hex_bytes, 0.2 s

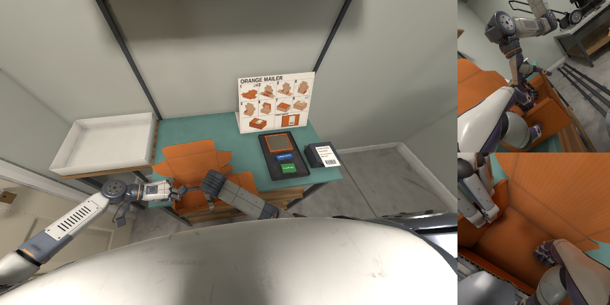R -79 682 190, 2 91 -41, -19 41 89, 83, tips 14 -4 124, 21 97 124, 4 93 125, -12 89 122, -27 90 109. L -230 666 191, 36 93 7, -91 37 -18, 10, tips 16 -36 122, 23 -62 125, 7 -62 124, -10 -42 59, -21 -41 53. Base. Head -9 57. Camera 1568, 0 84 54, 100 0 0

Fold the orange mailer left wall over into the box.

80080080080080080027B800800800800800800800800800800800800800800800800800800800800800FFF8007E37F27FC8127FD7FA8147FD8027F87ED800800800800800800800800
